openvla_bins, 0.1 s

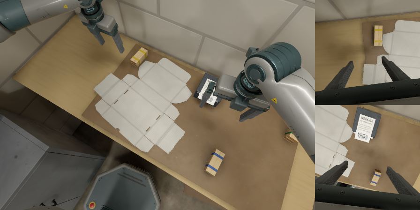R 220 18 552, 1 36 93, 93 34 -15, 128. L -204 -264 721, 7 27 96, 89 41 -18, 93. Base. Camera 764, -1 -36 -93

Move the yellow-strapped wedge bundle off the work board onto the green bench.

128 128 128 128 128 128 255 142 126 138 135 133 132 161 128 128 128
